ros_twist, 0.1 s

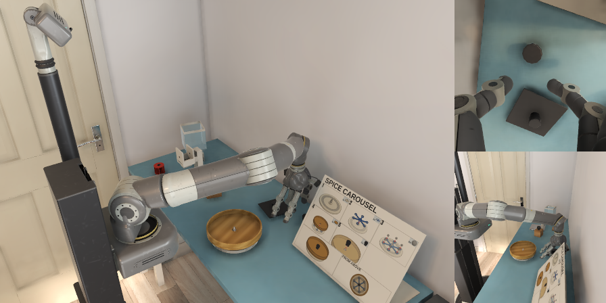R 734 20 75, 7 0 -100, -97 -24 -7, 50, tips 0 -38 176, 30 125 157, 0 35 178, -30 124 157. Camera -187 -1024 1073, 44 76 -47, 85 -52 -5

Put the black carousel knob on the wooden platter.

twist: {linear: {x: 0.033, y: -0.069, z: -0.021}, angular: {x: 0.00, y: 0.10, z: -0.36}}
gripper: {position: 0.050}
thumb: {thumb_x: 0.000, thumb_y: 0.000, thumb_z: 0.000}
index: {index_x: 0.000, index_y: 0.000, index_z: 0.000}
middle: {middle_x: 0.000, middle_y: 0.000, middle_z: 0.000}
ring: {ring_x: 0.000, ring_y: 0.000, ring_z: 0.000}
